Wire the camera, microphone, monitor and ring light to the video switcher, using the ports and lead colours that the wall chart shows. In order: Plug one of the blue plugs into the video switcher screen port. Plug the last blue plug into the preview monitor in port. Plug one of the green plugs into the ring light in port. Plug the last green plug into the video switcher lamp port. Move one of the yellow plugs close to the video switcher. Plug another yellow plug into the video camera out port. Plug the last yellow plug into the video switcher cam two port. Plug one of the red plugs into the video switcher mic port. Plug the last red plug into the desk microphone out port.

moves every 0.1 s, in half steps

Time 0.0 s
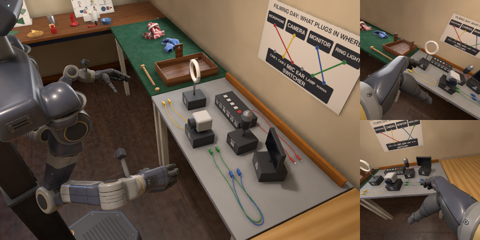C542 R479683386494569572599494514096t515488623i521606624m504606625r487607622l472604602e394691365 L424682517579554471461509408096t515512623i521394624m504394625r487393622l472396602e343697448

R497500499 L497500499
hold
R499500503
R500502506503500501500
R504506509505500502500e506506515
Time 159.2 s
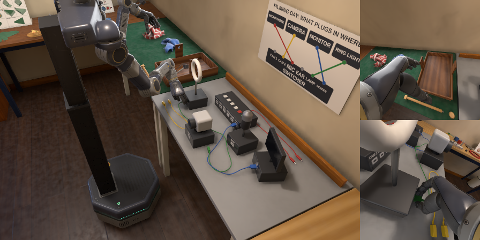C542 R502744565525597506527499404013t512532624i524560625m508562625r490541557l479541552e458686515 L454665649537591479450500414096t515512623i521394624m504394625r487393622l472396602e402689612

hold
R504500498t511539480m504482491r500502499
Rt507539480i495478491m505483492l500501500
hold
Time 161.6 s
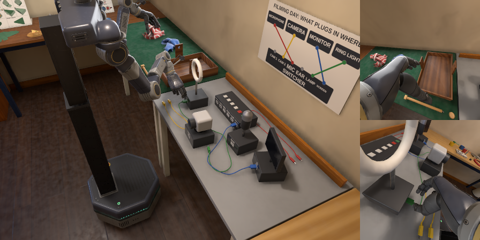C542 R499730564524596509540499408030t515524624i524569625m506569625r490540565l479539559e459688509 L454665649537591479450500414096t515512623i521394624m504394625r487393622l472396602e402689612

R501496493500496500500
R507490484501492502500
R514480471501488502500t500501500m500499500
R520470455501482502500
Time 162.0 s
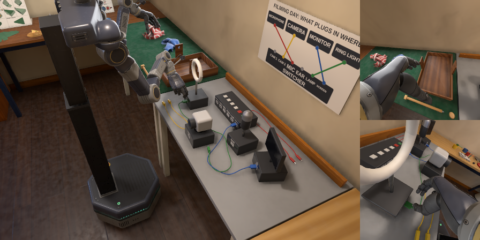C542 R502727560523597511546500411029t515525624i524569625m506569625r490540566l479539560e458689505 L454665649537591479450500414096t515512623i521394624m504394625r487393622l472396602e402689612

R527460439502474504500t500503500i500499500
R535452427500470506500t500508498i499496499m500497499r500500499l500500499
R539446421500466506500t500503500i500499500m500499500r499500500l501500500
R538444420500464504500t501508498i499496499m500496499r500500498l500500499
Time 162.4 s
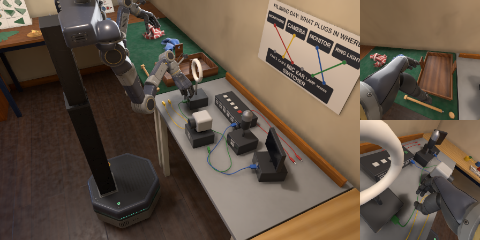C542 R509716544514597517566503425022t515530624i523566625m506567625r490540565l479539559e453693491 L454665649537591479450500414096t515512623i521394624m504394625r487393622l472396602e402689612

R538444420500464504500t500499500i500501500m500499500r500500501l500500501
R539446421498466505500t500506498i500497499m500496499r500500499l500500499
R539446421498466505500t500497501i500502501m500501501r500500501l500500501e492502471
R539446421498464505500t500505499i500498500m500498499r500500499l501500499
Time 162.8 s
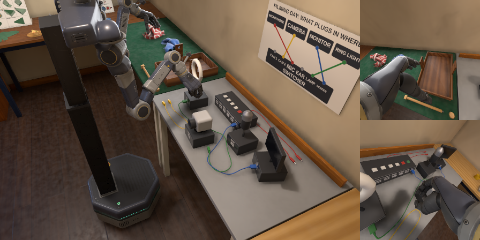C542 R518704527505598519583506445018t515532623i523566625m506564625r490540565l478539559e447695483 L454665649537591479450500414096t515512623i521394624m504394625r487393622l472396602e402689612

R541446421498464505500t500496502i500502501m500501501r500500501l500500501
R539448421498464505500t500504499i500497499m500496499r500500499l500500499
R539456421498464505500t500496501i500499500m500500501r500500501l500500501
R538470420499464503500t500502500i500498500m500499500l501500500
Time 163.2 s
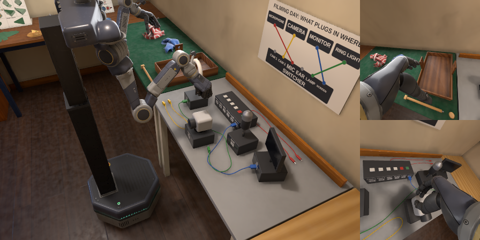C542 R526694510496598518595509470016t515533623i523564625m506563625r490540565l478539559e452693478 L454665649537591479450500414096t515512623i521394624m504394625r487393622l472396602e402689612

R538488418499464503500t500496501m500502501e515488464
R538504418499464503500e510488461
R538516418501466502500
R536528423501466502500
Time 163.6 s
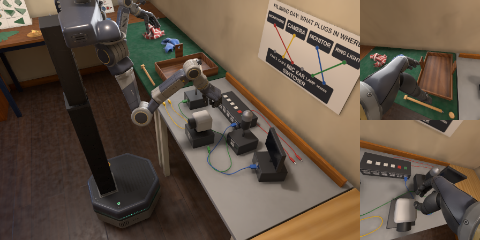C542 R535696492489598517599512496019t515530624i523563625m506564625r490540566l479539559e454691470 L454665649537591479450500414096t515512623i521394624m504394625r487393622l472396602e402689612

R529542434499466503500
R524556447496466502500
R520572459494468502500
R514586471493470503500
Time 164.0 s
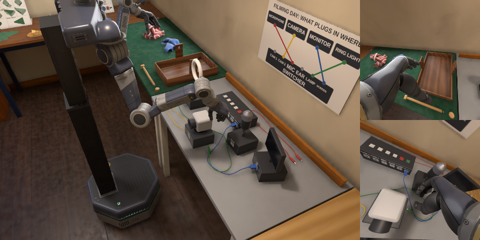C542 R540710480483598510597515521019t515530624i523563625m506564625r490540566l479539559e455689466 L454665648537591479450500414096t515512623i521394624m504394625r487393622l472396602e402689612

R510594477493470503500
R509598479493470503500
R508590482492472501500
R507576484494476500500
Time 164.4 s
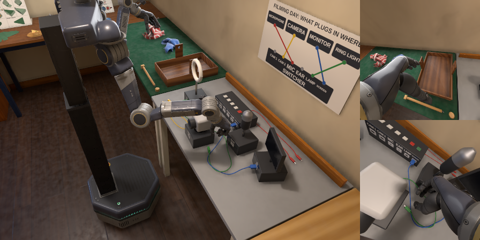C542 R542731476479598501589519541019t515530624i523563625m506564625r490540566l479539559e455689466 L454665648537591479450500414096t515512623i521394624m504394625r487393622l472396602e402689612

R504558488496480500500e509494490
R503540492496488500500
R500520496497494499500
R497506499
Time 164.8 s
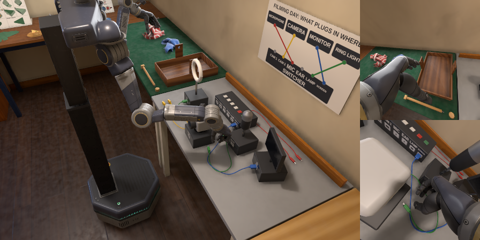C542 R543739474478598497585521548019t515530624i523563625m506564625r490540566l479539559e456688464 L454665648537591479450500414096t515512623i521394624m504394625r487393622l472396602e402689612

hold
hold
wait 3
R497498503
hold
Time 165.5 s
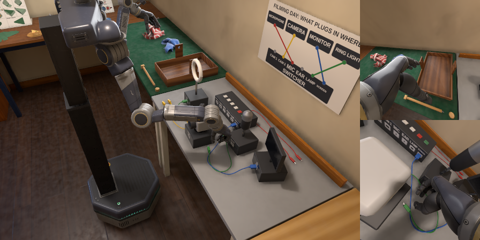C542 R543739474479598497586520548019t515530624i523563625m506564625r490540566l479539559e456688464 L454665648537591479450500414096t515512623i521394624m504394625r487393622l472396602e402689612

hold
hold
R498504496500508500500
R498510494500518500500
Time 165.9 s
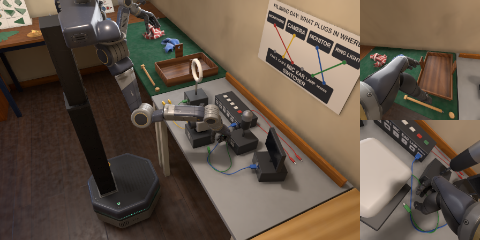C542 R543739474479598497587520546019t515530624i523563625m506564625r490540566l479539559e456688465 L454665648537591479450500414096t515512623i521394624m504394625r487393622l472396602e402689612

R498514494500524500500
R497518493500528500500
R497518493498528501500
R497516493497528499500
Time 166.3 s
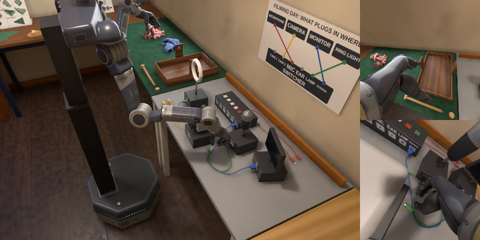C542 R543743473478598501594521528019t515530624i523563625m506564625r490540566l479539559e453690467 L454665648537591479450500414096t515512623i521394624m504394625r487393622l472396602e402689612

R497516493499526498500
R498512494500520500500
R498510496500512500500
R497508499
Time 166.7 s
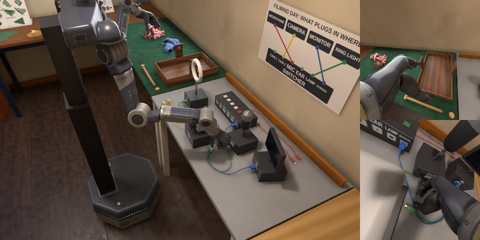C542 R543746472479598504597521513019t515530624i523563625m506564625r490540566l479539559e451691469 L454665649537591479450500414096t515512623i521394624m504394625r487393622l472396602e402689612

R496510500
R496512500499500498500
R496508500
R493502499501498502500
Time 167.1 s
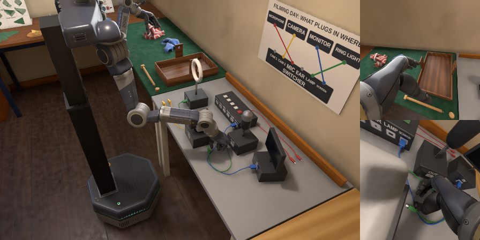C542 R542748472479598504597520512019t515530624i523563625m506564625r490540566l479539559e450692470 L454665648537591479450500414096t515512623i521394624m504394625r487393622l472396602e402689612

R493500499
R493498499499500503500
R493498499
R494498500
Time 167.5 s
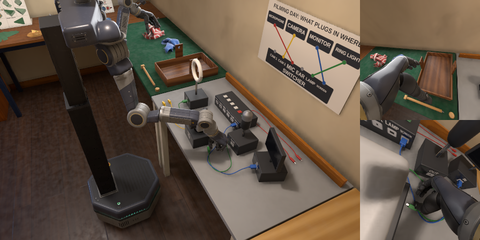C542 R541748471478597504597522513019t515530624i523563625m506564625r490540566l479539559e450692469 L454665648537591479450500414096t515512623i521394624m504394625r487393622l472396602e402689612

R494500500501500502500
R493500499
R493498499
R493498499
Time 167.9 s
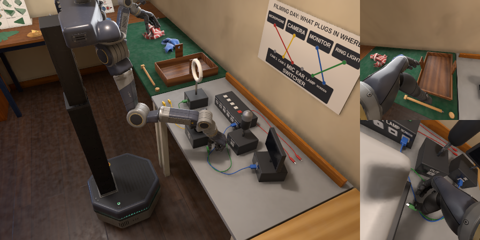C542 R540749471477597504597523513019t515530624i523563625m506564625r490540566l479539559e450692470 L454665649537591479450500414096t515512623i521394624m504394625r487393622l472396602e402689612

R493498499499500503500
R493498499
R494498500
R491500499
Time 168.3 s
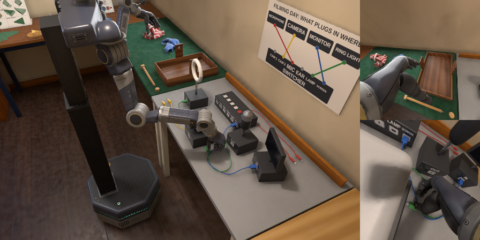C542 R539748471475597504596524513019t515530624i523563625m506564625r490540566l479539559e449692470 L454665649537591479450500414096t515512623i521394624m504394625r487393622l472396602e402689612

R491500499
R490500497
R488502498
R487502499
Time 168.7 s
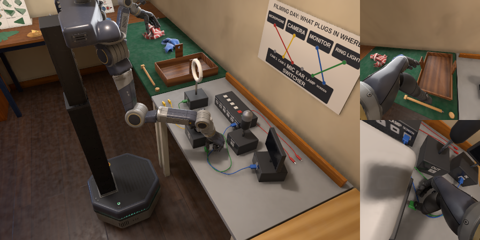C542 R537749471475597504596524513019t515530624i523563625m506564625r490540566l479539559e448693471 L454665649537591479450500414096t515512623i521394624m504394625r487393622l472396602e402689612

R487502499501500497500
R488502498
R491502499
hold
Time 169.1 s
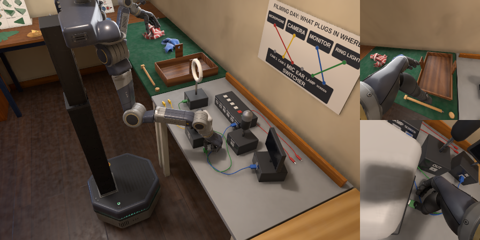C542 R535750471477597504597523513019t515530624i523563625m506564625r490540566l479539559e445694472 L454665649537591479450500414096t515512623i521394624m504394625r487393622l472396602e402689612

hold
Rt499500500
hold
R495498498500496496500
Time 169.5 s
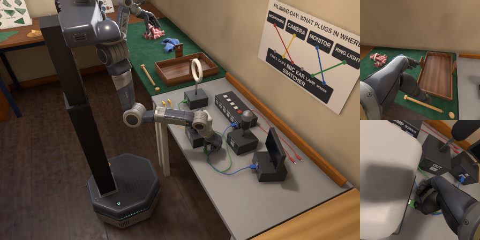C542 R535750471476597504596523513019t515530624i523563625m506564625r490540566l479539559e445694472 L454665649537591479450500414096t515512623i521394624m504394625r487393622l472396602e402689612

R491496495501492491500
R487498495501494491500t500500501
R488500496
R488500498501500497500
